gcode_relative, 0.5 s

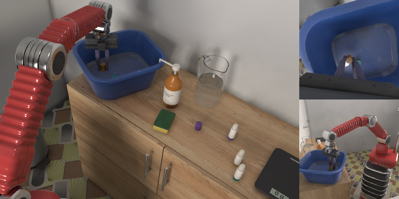R 681 -276 82, 1 1 -100, 0 -100 -1, 24. Camera -372 -304 931, 70 -13 -71, -12 -99 6

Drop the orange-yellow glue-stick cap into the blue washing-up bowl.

G91 G1 X0.6 Y0.5 Z-11.4 A0.0 B0.0 C0.0 S0.2
